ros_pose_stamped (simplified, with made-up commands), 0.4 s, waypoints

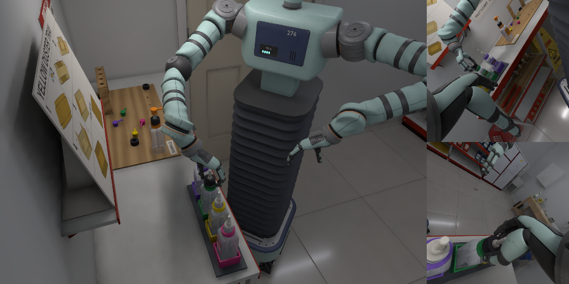R 546 -20 173, 0 1 -100, -4 100 1, 41, tips 13 13 105, 18 66 106, 3 66 106. L 338 212 182, 0 0 -100, -50 87 0, 81, tips 13 10 103, 18 -89 104, 3 -90 105. Base. Camera 1122 280 879, -68 -35 -65, -47 88 1
right_pose: {position: {x: 0.5459, y: -0.0204, z: 0.1731}, orientation: {x: 0.019, y: -1.000, z: -0.005, w: 0.001}}
right_gripper: {position: 0.0409}
right_thumb: {thumb_x: 0.0127, thumb_y: 0.0126, thumb_z: 0.1047}
right_index: {index_x: 0.0180, index_y: 0.0662, index_z: 0.1056}
right_middle: {middle_x: 0.0030, middle_y: 0.0661, middle_z: 0.1056}
left_pose: {position: {x: 0.3379, y: 0.2119, z: 0.1819}, orientation: {x: -0.258, y: 0.966, z: 0.001, w: 0.001}}
left_gripper: {position: 0.0806}
left_thumb: {thumb_x: 0.0127, thumb_y: 0.0103, thumb_z: 0.1033}
left_index: {index_x: 0.0178, index_y: -0.0890, index_z: 0.1043}
left_middle: {middle_x: 0.0035, middle_y: -0.0895, middle_z: 0.1052}
base: {forward: 0.0000, left: 0.0000, turn_left: 0.000}

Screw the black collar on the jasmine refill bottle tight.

right_pose: {position: {x: 0.5453, y: -0.0215, z: 0.1736}, orientation: {x: 0.017, y: -1.000, z: -0.004, w: 0.000}}
right_gripper: {position: 0.0410}
right_thumb: {thumb_x: 0.0125, thumb_y: 0.0126, thumb_z: 0.1047}
right_middle: {middle_x: 0.0030, middle_y: 0.0667, middle_z: 0.1056}
left_pose: {position: {x: 0.3372, y: 0.2111, z: 0.1823}, orientation: {x: -0.258, y: 0.966, z: 0.001, w: 0.001}}
base: {forward: 0.0001, left: 0.0001, turn_left: 0.000}
